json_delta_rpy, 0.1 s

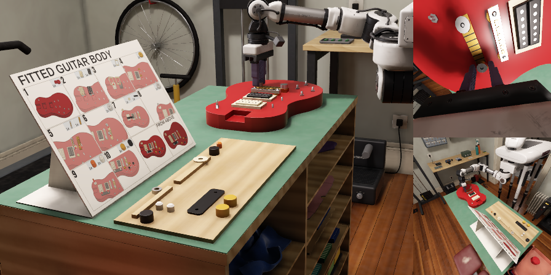R 695 -227 951, 0 0 -100, 13 99 0, 28. Base. Camera 70 1304 1335, 45 -83 -32, -89 -46 -5

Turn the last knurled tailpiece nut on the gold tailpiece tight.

{"arm": {"grip": 0.12}}
